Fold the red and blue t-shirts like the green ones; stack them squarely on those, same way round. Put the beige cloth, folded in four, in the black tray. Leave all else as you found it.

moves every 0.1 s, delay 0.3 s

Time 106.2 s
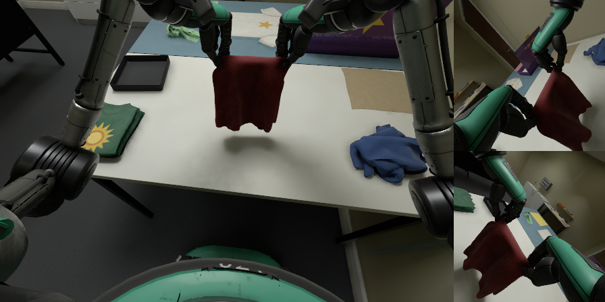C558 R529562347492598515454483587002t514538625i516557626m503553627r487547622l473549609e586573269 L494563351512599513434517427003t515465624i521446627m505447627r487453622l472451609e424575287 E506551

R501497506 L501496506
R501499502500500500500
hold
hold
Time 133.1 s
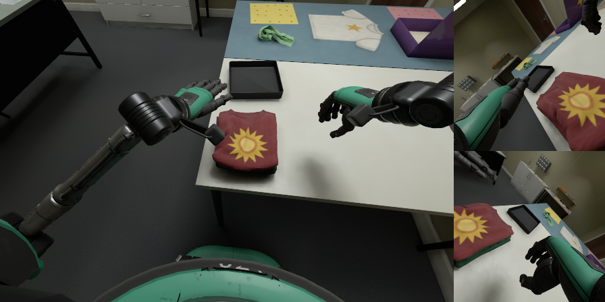C558 R560590323498600509476491597031t515523624i521570625m504570625r487570622l472572609e613572229 L486595330509596527464528411030t556396574i527356596m504346601r482355598l460377586e406589254 E506551

L516515497508494497500
L515516497507494497500
L514516497507494497500
L513517498507494498500
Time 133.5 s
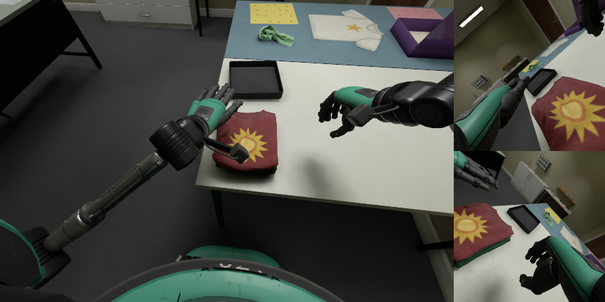C558 R560590323498600509476491597031t515523624i521570625m504570625r487570622l472572609e613572229 L495601329510592539474540412030t556396574i527356596m504346601r482355597l460377586e414595247 E506551

L512518498506494498500
L511520500505494499500
L510523501504495499500
L508524501503495500500
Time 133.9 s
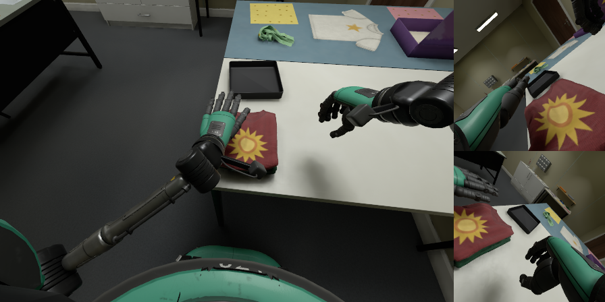C558 R560590323498600509476491597031t515523624i521570625m504570625r487570622l472572609e613572229 L500607328510588547482548414030t556396574i527356596m504346601r482355597l460377586e419598243 E506551

L505523501502496500500
L502521501502497500500
L500521500
L500520499
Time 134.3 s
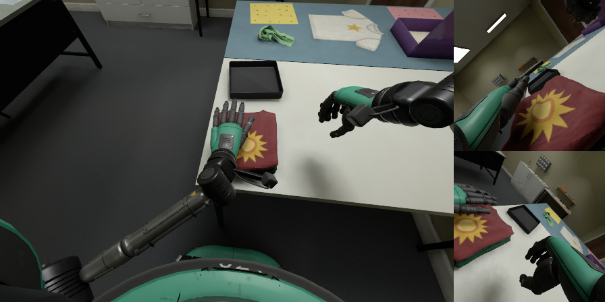C558 R560590323498600509476491597031t515523624i521570625m504570625r487570622l472572609e613572229 L504615329507585553489553416030t556396574i527356596m504346601r482355597l460377586e425600238 E506551

L500518500e498499501
L500516500
L500515500
L500515499
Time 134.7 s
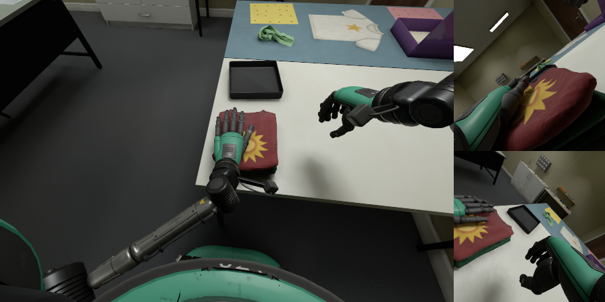C558 R560590323498600509476491597031t515523624i521570625m504570625r487570622l472572609e613572229 L504625329505584554491555417030t556396574i527356596m504346601r482355597l460377586e426601237 E506551

L500512500
L500509500
hold
L499507500
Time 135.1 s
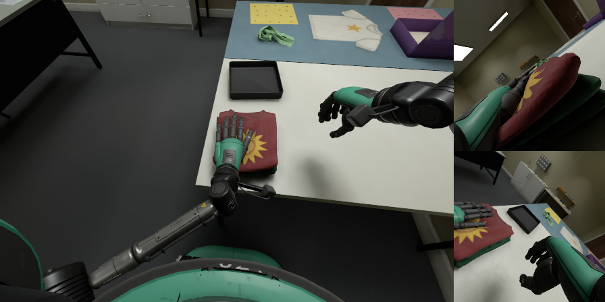C558 R560590323498600509476491597031t515523624i521570625m504570625r487570622l472572609e613572229 L504630329505584555491555417030t556396574i527356596m505346601r482355597l460377586e426601237 E506551

hold
Lt501501501
hold
hold
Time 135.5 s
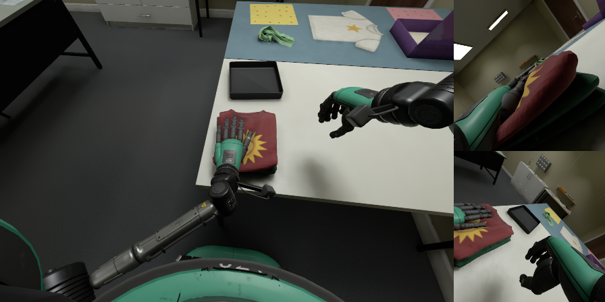C558 R560590323498600509476491597031t515523624i521570625m504570625r487570622l472572609e613572229 L504631329506584554492554416030t555396574i527356596m505346601r482355597l460377585e427601237 E506551

hold
hold
Lm500499498
Lt502501500
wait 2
Lm500498497
Lt502501501
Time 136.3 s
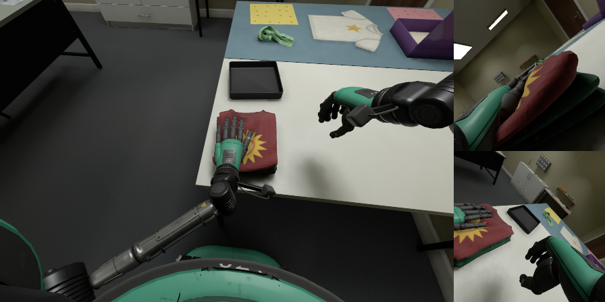C558 R560590323498600509476491597031t515523624i521570625m504570625r487570622l472572609e613572229 L504631329506584554492554416029t555396574i527356596m505347603r482355597l460377585e427601237 E506551

Lm499498496
Lm499498496
Lm499498495
Lm500497494
Lm500497494
Lm500500501
hold
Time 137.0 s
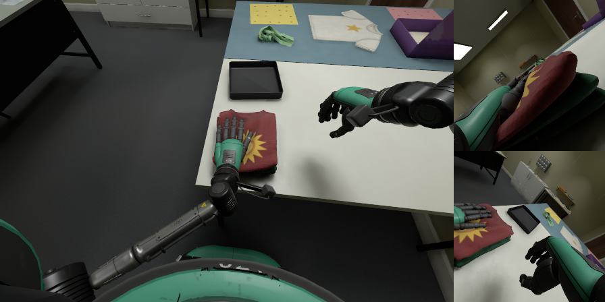C558 R560590323498600509476491597031t515523624i521570625m504570625r487570622l472572609e613572230 L504631329506584554492554416030t557397575i527356596m504346602r482355597l460377585e427601237 E506551

L499507500500500501500t499500500m500503504
L499506500499500501500m500502502
L499506499498500501500i500500501
L499506498497500501500
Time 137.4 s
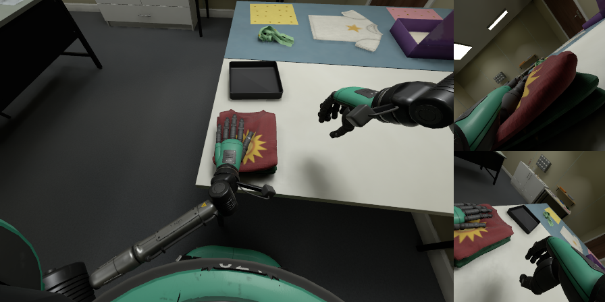C558 R560590323498600509476491597031t515523624i521570625m504570625r487570622l472572609e613572229 L504631329506584554492554416031t556396575i527356596m504345600r482355597l460377585e427601237 E506551

L499506498496500501500i500501501
L499505497495500502500t502501500i500501500l499500499
L499505497495500502500i500501500
L499505498496500502500i500501501
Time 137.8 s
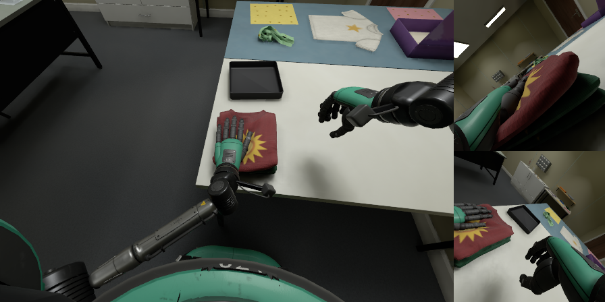C558 R560590323498600509476491597031t515523624i521570625m504570625r487570622l472572609e613572229 L504631329506586550492551414030t554396574i527355596m504347601r482355597l460377585e427601237 E506551

L499504498497500501500t502501501i500502502
Li500502503m500500501r500502502l500500501
Lt502501501
hold
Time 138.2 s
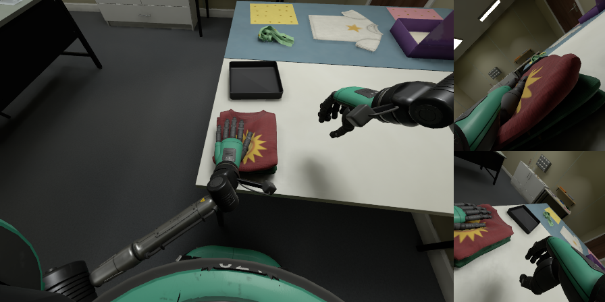C558 R560590323498600509476491597031t515523624i521570625m504570625r487570622l472572609e613572229 L504631328505589545491545411030t555396574i527356595m504346601r482354596l460377584e427601237 E506551

L499503499i500502503m501502502r500502503l501501501
L499498499t501501501l501501501
L499492500500500501500i500503503l501501501
L499487501t501501501m500501501r500502503
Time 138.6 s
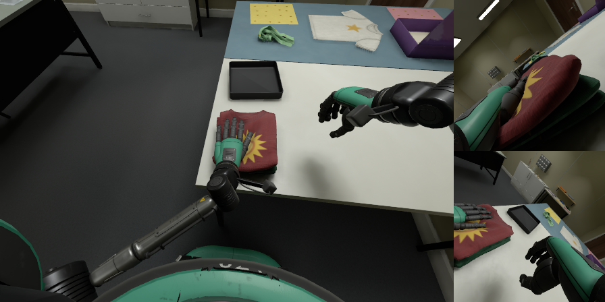C558 R560590323498600509476491597031t515523624i521570625m504570625r487570622l472572609e613572229 L504631327505589545491545411030t556396574i527356596m504346601r482354596l460376584e427601237 E506551

L499482501501500500500
L499480501t499499500i500499498m500499499r500500499
L499479500501500500500i500498498
L499479500501500500500i500498498r500500499e498499505
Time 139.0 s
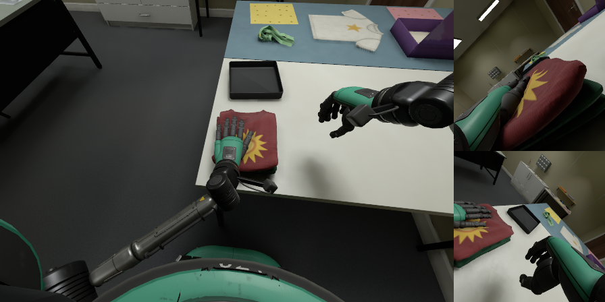C558 R560590323498600509476491597031t515523624i521570625m504570625r487570622l472572609e613572229 L504628327505589545491545411029t557397575i527359599m505347603r483356599l461378585e427601237 E506551

L497479500500501500500r500501500
L494478501498503500500r500497496
L489478501496505501500
L483478500495506501500
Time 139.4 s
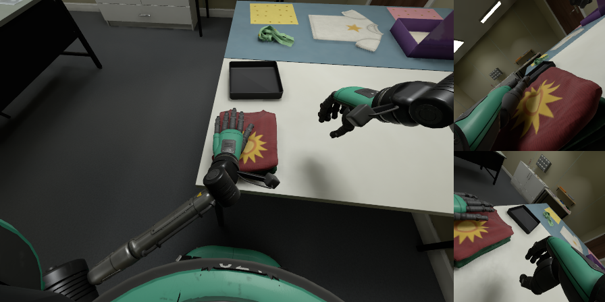C558 R560590323498600509476491597031t515523624i521570625m504570625r487570622l472572609e613572229 L504620327505589546491546412030t556396575i527357597m505346602r483358602l461378586e427601238 E506551

L479479500494506501500
L476479500494506501500
L476480501494506501500
L476482502494506502500
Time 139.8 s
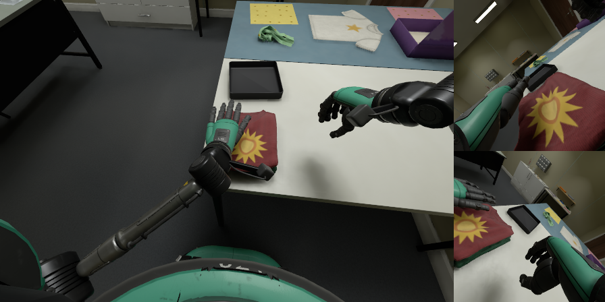C558 R560590323498600509476491597031t515523624i521570625m504570625r487570622l472572609e613572229 L500611328507591541485542410030t556396575i527357597m505346602r483359602l461378586e422600241 E506551

L478484503494507502500
L479485504494508502500e477485515
L480485504493508503500e478484516
L480486504493507503500
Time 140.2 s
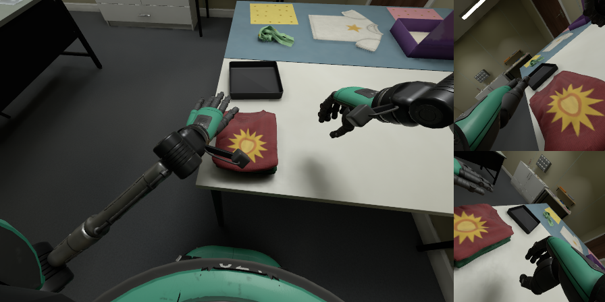C558 R560590323498600509476491597031t515523624i521570625m504570625r487570622l472572609e613572229 L489603328508594532476533409030t556396575i527357597m505346602r483359602l461378586e411594246 E506551

L481487504494507502500
L482488505494507502500
L482489505494507502500
L483490505495506502500
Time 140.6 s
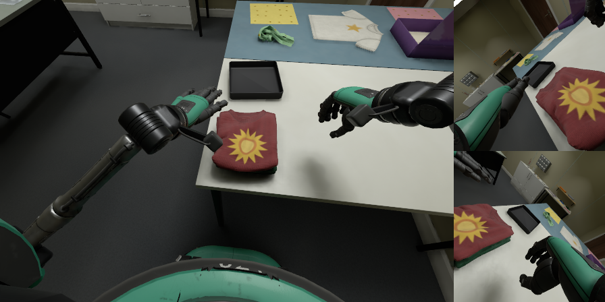C558 R560590323498600509476491597031t515523624i521570625m504570625r487570622l472572609e613572229 L482598329508597523466525409030t556396575i527357597m505346602r483359602l461378586e405590250 E506551

L484492505495506502500
L486493505496505502500
L487494505496505502500
L489495504496504502500
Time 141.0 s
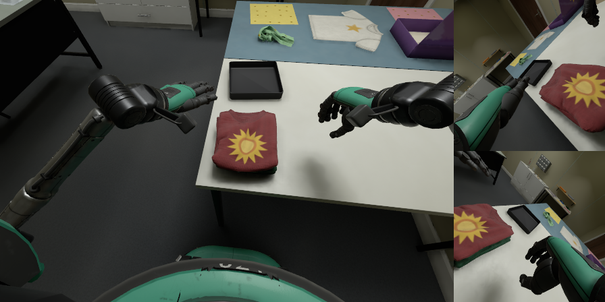C558 R560590323498600509476491597031t515523624i521570625m504570625r487570622l472572609e613572229 L474594331507599515457516411030t556396575i527357597m505346602r483359602l461378586e399584254 E506551

L491496504497503501500
L495498502
hold
hold
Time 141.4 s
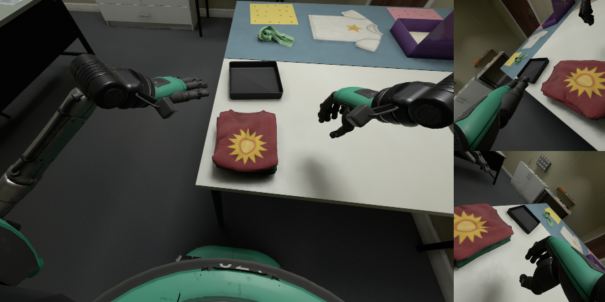C558 R560590323498600509476491597031t515523624i521570625m504570625r487570622l472572609e613572229 L469591332505600508449509414030t556396575i527357597m505346602r483359602l461378586e395580257 E506551

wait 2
Lr499496495
Lt507505502i499503503m500502501
Lt522527517i498509511m499509509r500501501
Lt518557535i496524521m499525518r502509508l502503504
Lt488582545i495533523m499533518r504524517l506510511
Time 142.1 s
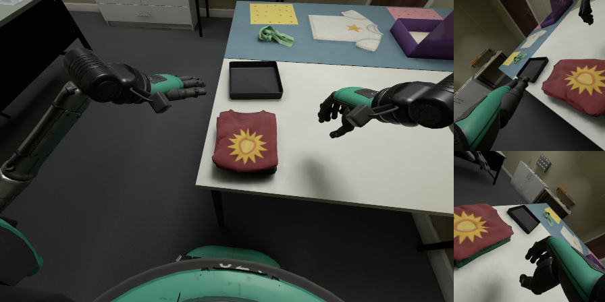C558 R560590323498600509476491597031t515523624i521570625m504570625r487570622l472572609e613572229 L468591333505600507449509415030t556396575i527357597m505346602r483358602l461378586e395579257 E506551

Lt442590534i496526516m500532514r504527515l510517516
Lt444563515i498515507m500520506r503521510l508512510
Lt462533500m500513502
Lt487513497m500507501r500506501l502502502
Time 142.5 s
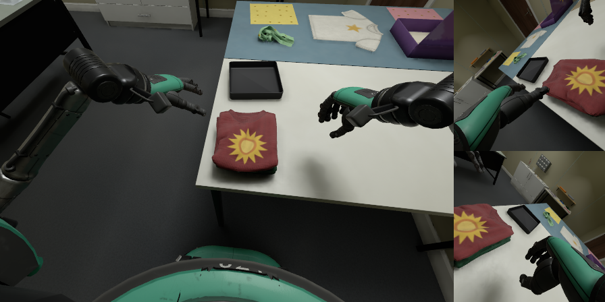C558 R560590323498600509476491597031t515523624i521570625m504570625r487570622l472572609e613572229 L468591333505600507449509415059t574448608i523379617m504370619r485369612l463381590e395579257 E506551

Lt495505498
Ll501502502
hold
B500497500
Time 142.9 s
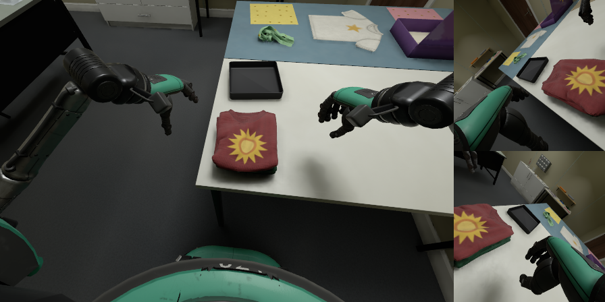C558 R560590323498600509476491597031t515523624i521570625m504570625r487570622l472572609e613572229 L468591333505600507449509415096t518510624i521394624m504393625r488391622l470393600e395579257 E506551

B501492500
B502484500
B502477500
B503469500
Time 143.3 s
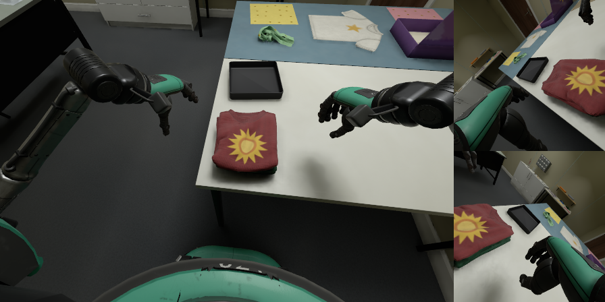C558 R560590323498600509476491597031t515523624i521570625m504570625r487570622l472572609e614572229 L468591333505600507449509414096t515513623i521394624m504394626r487393621l472396603e396579257 E506551

B504462501
B505455501
B505450501
B505445500
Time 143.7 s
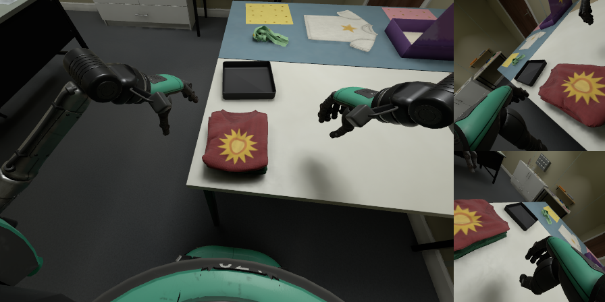C558 R560590323498600509476491597031t515523624i521570625m504570625r487570622l472572609e613572229 L468591333505600507449509415096t515513623i521394624m504394626r487393621l472397603e396579257 E506551

B506440500
B506436501
B507433501
L501500500 B507431501
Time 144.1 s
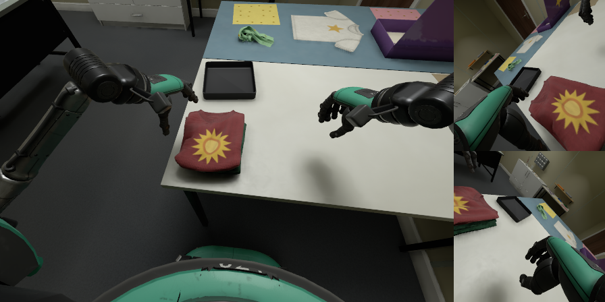C558 R560590323498600509476491597031t515523624i521570625m504570625r487570622l472572609e616572229 L468591333505600507449509414096t515513623i521394624m504394626r487393621l472397603e399579257 E506551

B507430501
B507430501
B507431501
B507432500
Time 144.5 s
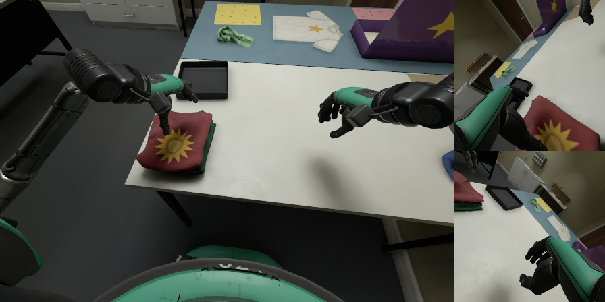C558 R560590323498600509476491597031t515523624i521570625m504570625r487570622l472572609e616572229 L468591333505600507449509415096t515513623i521394624m504394626r487393621l472397603e399579257 E506551

B507434501
B506437501
B506441501
B505446500
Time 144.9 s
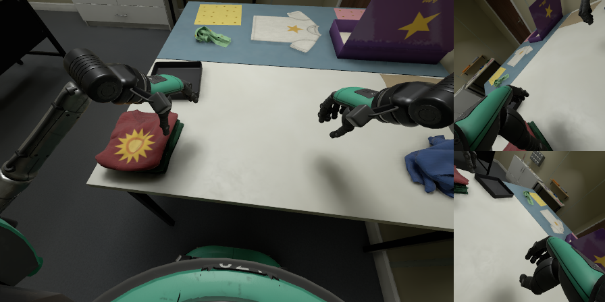C558 R560590323498600509476491597031t515523624i521570625m504570625r487570622l472572609e616572229 L468591333505600507449509415096t515513623i521394624m504394626r487393621l472397603e398579257 E506551

B505451500
B504457501
B504464501
B503471500
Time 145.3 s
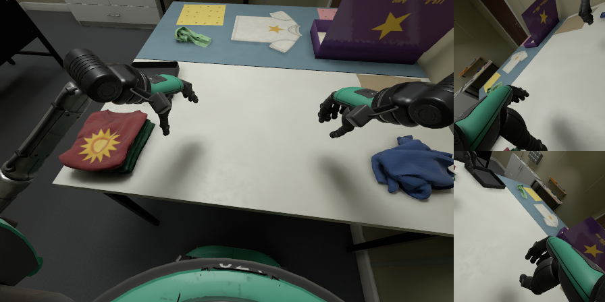C558 R560591323498600509476491597031t515523624i521570625m504570625r487570622l472572609e612572229 L468591333505600507449509415096t515513623i521394624m504394626r487393621l472396603e395579257 E506551

B502478500
B501486500
B501494500
hold
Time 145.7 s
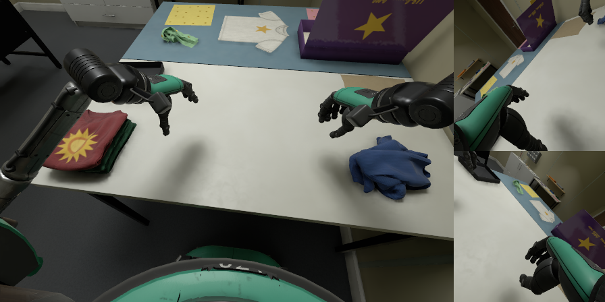C558 R559591323498600509476491597031t515523624i521570625m504570625r487570622l472572609e613572229 L468591333504600507449509415096t515513623i521394624m504394626r487393621l472396603e396579257 E506551

R498499500
hold
hold
hold
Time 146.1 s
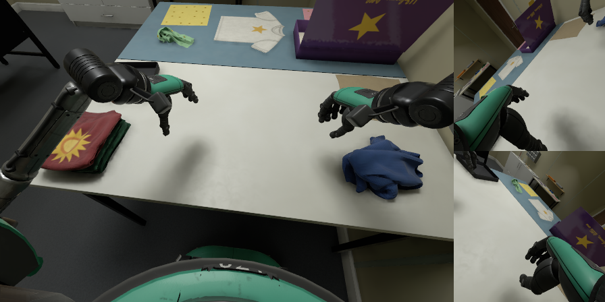C558 R560590323498600509476491597031t515523624i521570625m504570625r487570622l472572609e612572229 L468591333505600508449509415096t515513623i521394624m504394626r487393621l472396603e395579257 E506551

hold
hold
hold
hold
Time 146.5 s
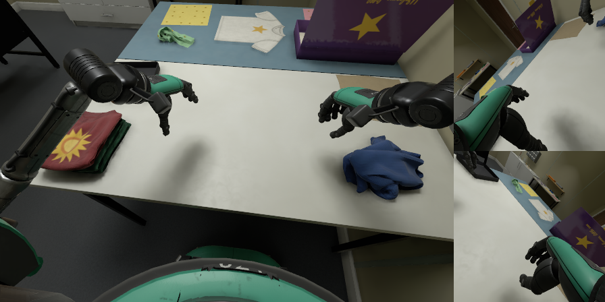C558 R560590323498600509476491597031t515523624i521570625m504570625r487570622l472572609e612572229 L468591333505600507449509415096t515513623i521394624m504394626r487393621l472396603e395579257 E506551

hold
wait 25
R507500503498501500500t500499500i500501500m500501500r500501500l500502500
R515500507495502500500
R521499510493504499500l500501500
